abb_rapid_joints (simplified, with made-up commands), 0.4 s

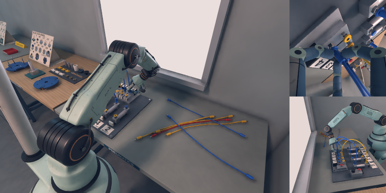R joints -8 54 68 38 72 -129, 544 227 76, -29 56 -77, -36 68 64, 20, tips 0 -17 131, 16 9 132, -16 8 132. Torso joints 303. Base. Camera -120 -369 693, 65 46 -60, 57 -82 -1
MoveAbsJ [-7.7,54.5,68.1,38.3,71.6,-129.3], v10, fine, tool0;
g_MoveTo 19.8;
Set_thumb [0.0,-17.0,130.7];
Set_index [16.3,8.6,131.8];
Set_middle [-16.3,8.2,131.8];
Set_torso [303.4];
Set_base [0.0,0.0,0.0];

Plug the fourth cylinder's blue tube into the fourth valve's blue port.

MoveAbsJ [-10.7,49.4,71.1,30.9,67.3,-123.3], v80, fine, tool0;
g_MoveTo 12.6;
Set_thumb [0.0,-13.8,132.5];
Set_index [12.5,6.8,133.0];
Set_middle [-12.5,7.5,133.0];
Set_base [0.0,-0.2,0.0];
